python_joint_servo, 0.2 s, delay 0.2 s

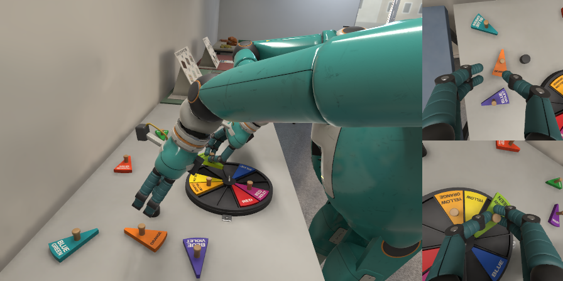R joints 86 26 -90 115 -137 99 0, 422 -24 85, 60 -18 -78, 21 -90 37, 4, tips 0 -9 144, 12 9 145, -12 14 146. L joints 85 80 -87 114 -109 52 -38, 510 280 141, 45 -9 -89, -18 -98 1, 32, tips 0 25 146, 12 -24 147, -12 -24 147. Torso joints 487. Base. Camera 377 701 460, 6 -91 -41, -99 -9 5
right.servo_j([1.504, 0.461, -1.576, 2.003, -2.388, 1.729, -0.008])
right.gripper.move(0.004)
right.move_thumb(0.000, -0.009, 0.144)
right.move_index(0.012, 0.009, 0.145)
right.move_middle(-0.012, 0.014, 0.146)
left.servo_j([1.481, 1.388, -1.527, 1.981, -1.907, 0.910, -0.669])
left.gripper.move(0.032)
left.move_thumb(0.000, 0.025, 0.146)
left.move_index(0.012, -0.024, 0.147)
left.move_middle(-0.012, -0.024, 0.147)
torso.move(0.487)
base.move(0.000, 0.000, 0.000)

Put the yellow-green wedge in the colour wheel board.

right.servo_j([1.484, 0.453, -1.602, 1.990, -2.422, 1.705, 0.003])
right.gripper.move(0.000)
right.move_thumb(0.000, -0.005, 0.143)
right.move_index(0.012, 0.007, 0.144)
right.move_middle(-0.012, 0.006, 0.143)
left.servo_j([1.484, 1.391, -1.525, 1.984, -1.907, 0.911, -0.669])
left.move_thumb(0.000, 0.026, 0.145)
left.move_index(0.012, -0.023, 0.147)
